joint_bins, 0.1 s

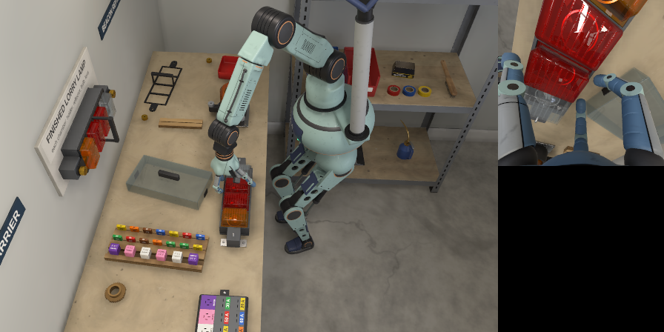R joints -34 34 103 -8 36 55, 400 280 70, 1 1 -100, 97 -26 1, 89, tips 0 -97 140, 26 15 147, -26 15 147. Torso joints 271. Base. Camera 539 1276 1323, -14 -64 -76, -98 22 0

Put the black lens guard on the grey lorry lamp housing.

128 124 128 129 132 127 159 128 128 128 128 128 128 128 128 128 128 128 128 128
